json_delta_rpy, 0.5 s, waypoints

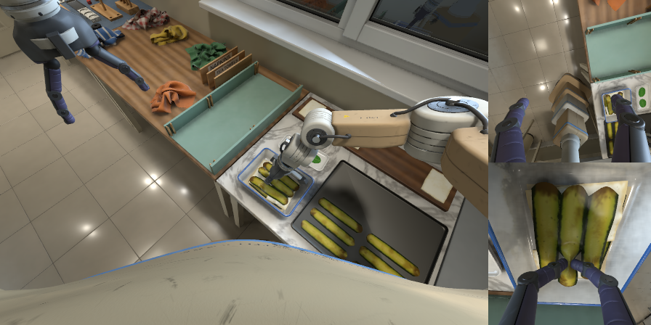R 383 -95 37, 15 19 -97, -77 63 0, 2, tips 0 -10 146, 0 9 146. L 378 270 396, 0 0 -100, 61 -79 0, 126, tips 0 75 146, 0 -74 147. Base. Head 0 60. Camera 84 1 663, 49 0 -87, 0 -100 0

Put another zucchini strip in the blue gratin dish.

{"right": {"position": {"x": 0.0, "y": -0.4, "z": -0.3}, "grip": 0.15, "thumb": {"thumb_x": 0.0, "thumb_y": -7.6, "thumb_z": 0.1}, "index": {"index_x": 0.0, "index_y": 8.4, "index_z": 1.1}}, "left": {"position": {"x": 0.1, "y": -0.2, "z": 0.0}}, "head": {"pan": 0.0, "tilt": -0.1}}
